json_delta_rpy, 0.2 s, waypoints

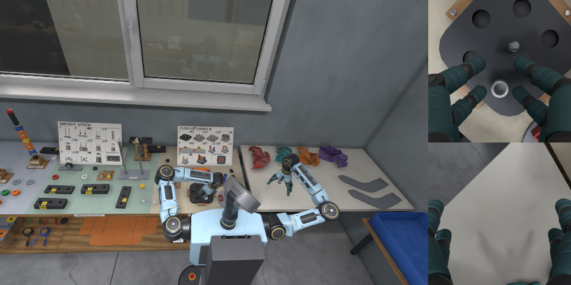R 378 -382 207, -1 0 -100, 65 76 -1, 112, tips 19 -66 131, 19 66 131, -19 66 131, -19 -66 131. L 440 64 55, 27 26 -93, 71 -71 1, 28, tips 19 22 131, 19 -22 131, -19 -23 132, -19 23 131. Base. Camera -457 186 1236, 76 -12 -64, -7 -99 10

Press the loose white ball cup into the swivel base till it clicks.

{"right": {"thumb": {"thumb_x": 0.0, "thumb_y": 0.1, "thumb_z": 0.0}, "index": {"index_x": 0.0, "index_y": -0.1, "index_z": 0.0}, "middle": {"middle_x": 0.0, "middle_y": -0.1, "middle_z": 0.0}, "ring": {"ring_x": 0.0, "ring_y": 0.1, "ring_z": 0.1}}, "left": {"position": {"x": -0.1, "y": -0.8, "z": -2.0}, "grip": 0.12, "thumb": {"thumb_x": 0.0, "thumb_y": -6.3, "thumb_z": 0.0}, "index": {"index_x": 0.0, "index_y": 7.4, "index_z": 0.0}, "middle": {"middle_x": 0.0, "middle_y": 7.9, "middle_z": 0.0}, "ring": {"ring_x": 0.0, "ring_y": -11.3, "ring_z": 0.0}}, "base": {"forward": 0.0, "left": 0.3, "turn_left": 0.0}}
